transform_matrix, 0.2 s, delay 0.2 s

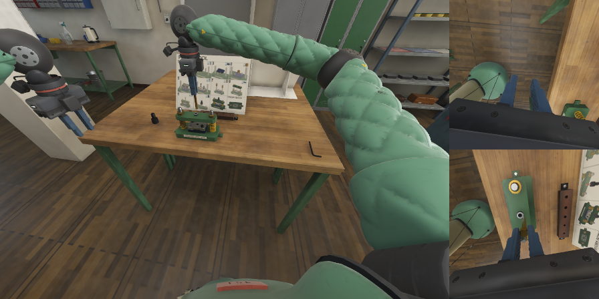R 761 -25 1070, 0 0 -100, 96 -29 1, 15. L 623 340 1030, 0 0 -100, 86 -50 0, 26. Camera 143 -14 1315, 71 -16 -69, -21 -98 0
right matrix: 0.285 0.958 0.005 0.761 0.958 -0.285 -0.003 -0.025 -0.001 0.005 -1.000 1.070; gripper: 0.015
left matrix: 0.502 0.865 -0.001 0.623 0.865 -0.502 -0.002 0.340 -0.002 0.000 -1.000 1.030; gripper: 0.026

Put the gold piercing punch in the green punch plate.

right matrix: 0.284 0.959 0.000 0.754 0.959 -0.284 -0.005 -0.018 -0.005 0.001 -1.000 1.061; gripper: 0.000
